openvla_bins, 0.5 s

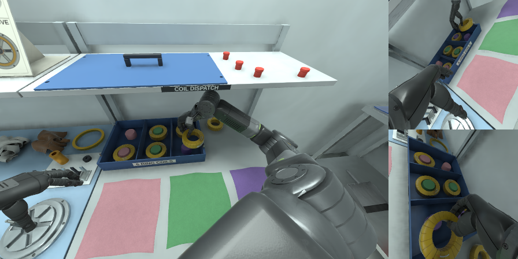R -37 15 640, 3 73 68, -83 -36 42, 14, tips 16 34 123, 20 64 125, 3 63 125, -13 56 120, -27 60 109. L -367 192 344, -2 70 71, -39 65 -65, 96, tips 15 12 123, 21 -106 124, 4 -106 125, -13 -107 122, -28 -104 102. Base. Head -35 44. Camera 591, 2 -70 -71

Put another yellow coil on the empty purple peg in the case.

107 149 151 128 128 128 0 128 128 128 128 130 129 128 129 129 128 128 128 128 128 128 127 128 128 128 128 128 255 128 128 128 128 128 128 128 128 128 128 128 128 128 128 128 128 128 128 128 128
